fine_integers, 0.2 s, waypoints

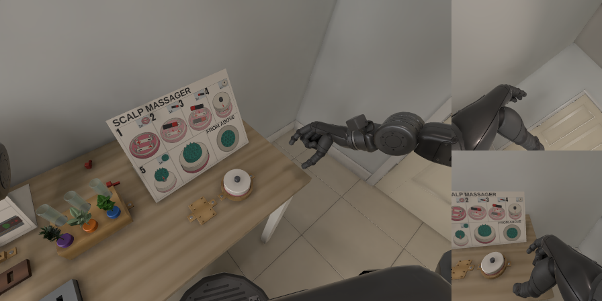R 382 -295 201, -1 54 -84, 100 1 0, 46, tips 15 5 125, 15 88 126, 6 43 74, -10 40 66, -22 39 59. L 526 35 679, -22 -97 6, -97 22 -5, 96, tips 15 12 123, 21 -106 124, 4 -106 125, -13 -107 122, -28 -104 102. Base. Head -12 51. Camera 71 -17 661, 61 -14 -78, -22 -98 0
38181,-29493,20114,-18885,-19007,-5555,4554,1500,524,12480,1513,8812,12551,628,4344,7416,-1014,4045,6590,-2156,3911,5948,52594,3471,67857,9820,-12907,11032,9600,1504,1198,12309,2112,-10564,12424,397,-10617,12530,-1256,-10692,12154,-2814,-10436,10223,0,0,0,-2171,8841

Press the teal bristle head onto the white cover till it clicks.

38161,-29527,20108,-18877,-19012,-5566,4597,1539,459,12469,1560,8769,12542,629,4346,7428,-1015,4043,6595,-2166,3938,5896,52559,3416,67873,9832,-12908,11032,9600,1502,1195,12310,2112,-10563,12425,397,-10616,12531,-1257,-10691,12154,-2815,-10436,10223,2008,617,-915,-2179,8832
